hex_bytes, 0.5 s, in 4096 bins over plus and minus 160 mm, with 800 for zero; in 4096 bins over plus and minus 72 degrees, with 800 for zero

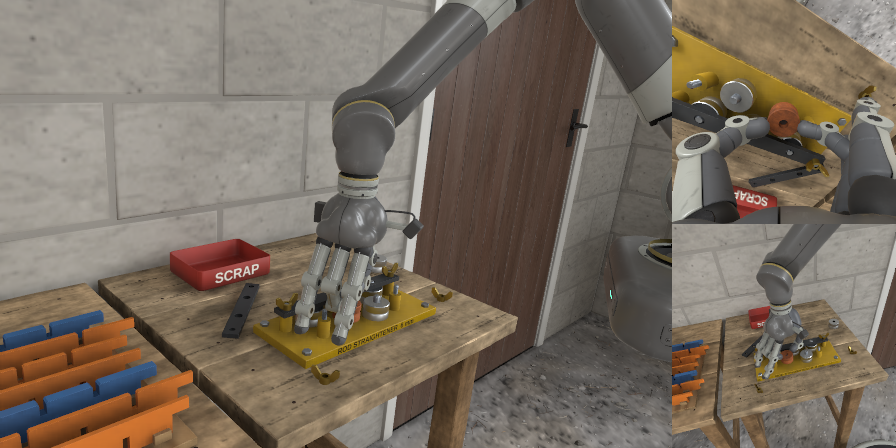R 46 376 792, 0 100 0, -41 0 -91, 34, tips 0 -30 159, 30 102 174, 0 27 161, -30 97 176. Base. Camera 436, 2 30 95, 100 -7 0

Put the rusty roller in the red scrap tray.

6F47BF6128007FD815DF1800800800800800800800800800800800800800800800
